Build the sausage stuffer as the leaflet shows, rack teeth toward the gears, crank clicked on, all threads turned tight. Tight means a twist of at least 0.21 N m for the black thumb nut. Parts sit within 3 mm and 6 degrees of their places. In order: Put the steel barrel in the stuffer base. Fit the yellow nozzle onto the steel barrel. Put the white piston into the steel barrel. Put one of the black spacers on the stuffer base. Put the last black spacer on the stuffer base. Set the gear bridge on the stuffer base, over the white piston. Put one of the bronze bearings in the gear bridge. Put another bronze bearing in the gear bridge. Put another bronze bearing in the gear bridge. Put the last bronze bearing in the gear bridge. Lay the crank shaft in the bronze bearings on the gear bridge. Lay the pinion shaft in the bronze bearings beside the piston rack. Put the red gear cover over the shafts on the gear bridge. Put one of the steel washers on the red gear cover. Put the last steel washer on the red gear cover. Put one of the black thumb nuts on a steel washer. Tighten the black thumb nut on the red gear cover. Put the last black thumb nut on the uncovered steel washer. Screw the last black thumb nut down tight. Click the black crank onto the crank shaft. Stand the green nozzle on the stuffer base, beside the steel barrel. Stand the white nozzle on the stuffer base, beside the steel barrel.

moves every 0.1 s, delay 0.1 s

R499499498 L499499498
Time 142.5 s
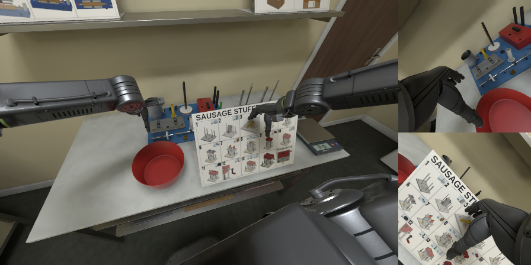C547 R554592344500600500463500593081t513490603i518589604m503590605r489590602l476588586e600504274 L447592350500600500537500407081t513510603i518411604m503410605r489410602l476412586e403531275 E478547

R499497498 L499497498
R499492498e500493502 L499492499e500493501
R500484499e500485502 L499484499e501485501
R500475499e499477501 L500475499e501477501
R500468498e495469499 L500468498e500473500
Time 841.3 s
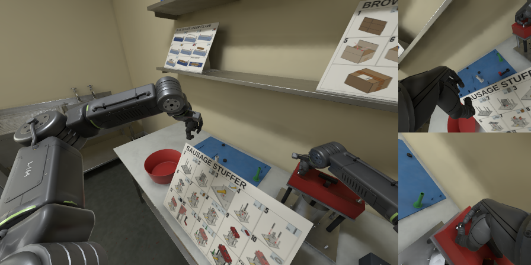C532 R611618359500600500550500587005t515525591i515547591m505537554r491535548l482535543e598571262 L494571358500600500450500414015t514480590i514441591m506463563r492466556l482467550e411546321 E530531

hold
R500500500
R499500500
R500500500i500498500
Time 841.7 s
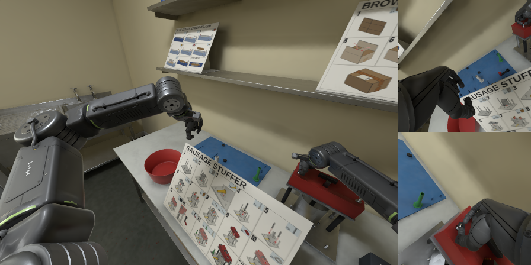C531 R611618359500600500550500587005t515525591i515547591m505537554r491535548l482535543e598571263 L495571359500600500450500414015t514480590i514441591m506463563r492466556l482467550e411546321 E530531

R500500499
hold
hold
hold
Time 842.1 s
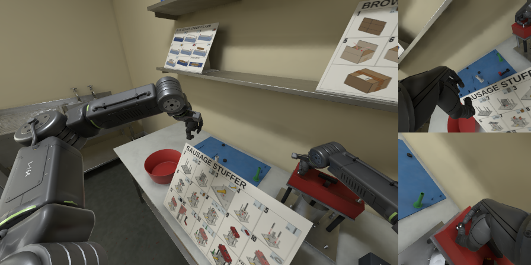C531 R611618359500600500550500587005t515525591i515548592m505537554r491535548l482535543e598571263 L495571359500600500450500414015t514480590i514441591m506463563r492466556l482467550e411546321 E530531

hold
hold
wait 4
R502500500
R502499500
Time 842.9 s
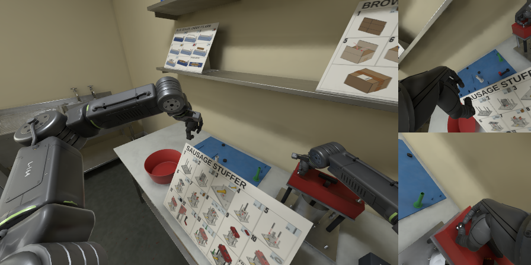C531 R611618359500600500550500587004t515525591i515547592m505537554r491535548l482535543e598571263 L495571359500600500450500414015t514480590i514441591m506463563r492466556l482467550e411546321 E530531

R503499500
R504499501
R501500499
hold
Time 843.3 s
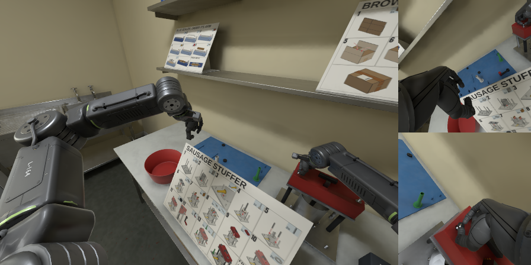C531 R612618359500600500550500587005t516525591i515547592m505537554r491535548l482535543e598571263 L495571359500600500450500414015t514480590i514441591m506463563r492466556l482467550e411546322 E530531

Ri500498498
hold
Ri501497498
Rt500505497
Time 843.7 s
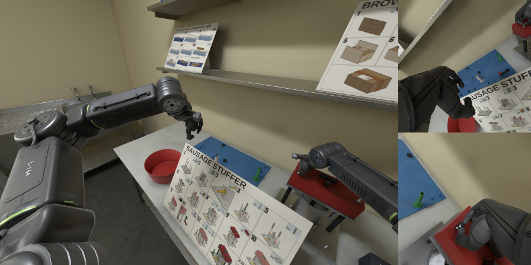C531 R611618359500600500550500587005t516525591i515547591m505537554r491535548l482535543e598571263 L495571359500600500450500414015t514480590i514441591m506463563r492466556l482467550e411546321 E530531

hold
hold
hold
hold
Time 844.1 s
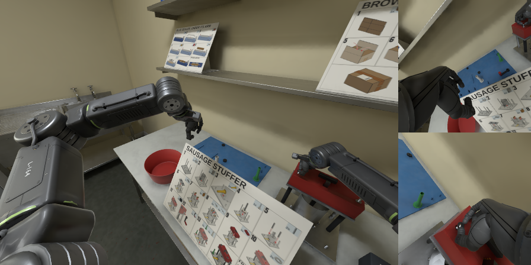C531 R611618359500600500550500587005t516525591i516547591m505537554r491535548l482535543e598571263 L495571359500600500450500414015t514480590i514441591m506463563r492466556l482467550e411546321 E530531

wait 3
R502499500
hold
R503499501
R500500499
